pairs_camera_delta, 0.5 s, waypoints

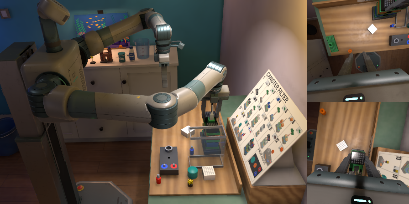R 264 59 1340, 5 70 71, 100 -4 -4, 52. L 56 -96 1439, 5 85 52, 1 52 -85, 38. Base. Camera 1720, -5 -85 -52

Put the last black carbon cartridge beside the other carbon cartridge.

R: position x=+1 y=+8 z=+5 rotation rx=+0.0 ry=-0.1 rz=+0.1 grip=-2 | L: position x=+0 y=+0 z=+0 | base forward=+0 left=+0 turn_left=+0.0
